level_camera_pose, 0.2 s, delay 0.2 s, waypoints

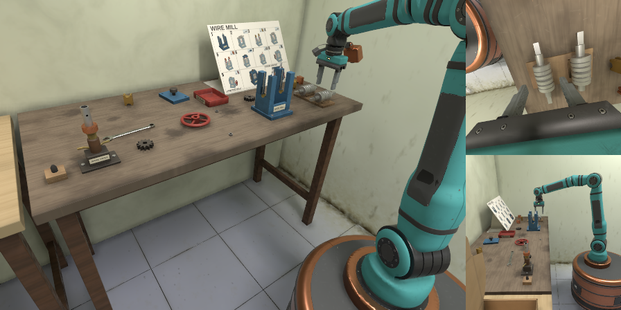R 403 368 1111, 0 100 0, -58 0 81, 64. Base. Camera 1257, 2 55 83, 100 -4 0
R601592528500600500442500581064 B500500500

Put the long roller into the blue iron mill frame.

R601604528501600500442500582064
